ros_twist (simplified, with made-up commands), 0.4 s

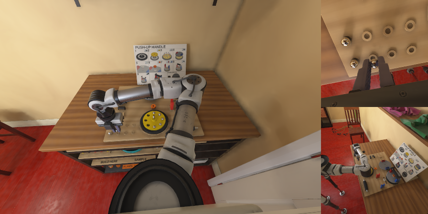R 556 211 54, 0 0 -100, -1 -100 0, 16. Base. Head -4 49. Camera 248 -5 571, 66 -5 -75, -7 -100 0

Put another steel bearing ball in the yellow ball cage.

twist: {linear: {x: 0.116, y: -0.199, z: 0.045}, angular: {x: 0.00, y: 0.00, z: 0.00}}
gripper: {position: 0.000}
cmd_vel: {linear: {x: 0.000, y: 0.000}, angular: {z: 0.000}}
head: {pan: 0.00, tilt: 0.00}
